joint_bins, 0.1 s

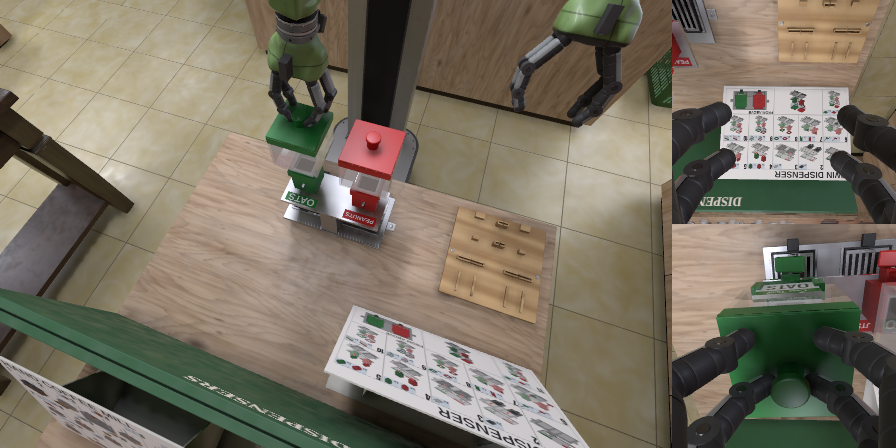R joints -24 15 72 24 48 -140 -12, 570 -6 1121, 8 -7 -99, 4 100 -7, 38, tips 18 -26 147, 18 28 146, -18 21 147, -18 -13 148. L joints 34 -18 79 74 73 -142 -60, 494 396 1186, 48 0 -88, 2 100 0, 70, tips 19 43 146, 18 -43 146, -18 -43 147, -18 43 147. Torso joints 841. Base. Camera 951 222 1575, -37 -17 -91, -35 94 -4

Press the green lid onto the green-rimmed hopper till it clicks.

128 128 127 128 128 129 127 74 128 128 128 128 128 128 128 128 128 128 128 128 128 128 128 128 128 128 128 142 128 128 128 128 128 128 128 128 128 128 128 128 128 128 128 128
